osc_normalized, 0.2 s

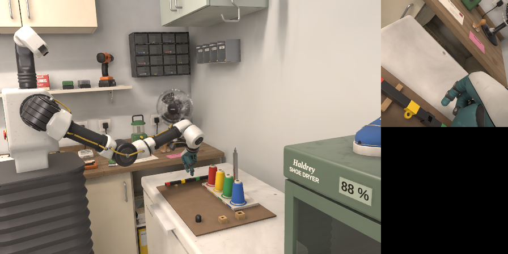R 627 -108 56, 13 -1 -99, 15 99 1, 23, tips 15 21 124, 16 73 125, 6 44 74, -10 40 66, -22 39 60. Base. Camera -88 -1364 545, 49 85 -19, 86 -51 -4

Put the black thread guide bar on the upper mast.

[0.006, 0.000, 0.000, 0.000, 0.000, 0.000, 0.52, 0.000, 0.000, 0.000, 0.000, 0.000, 0.000, 0.000, 0.000, 0.000, 0.000, 0.000, 0.000, 0.000, 0.000, 0.000, 0.000, 0.000, 0.000]
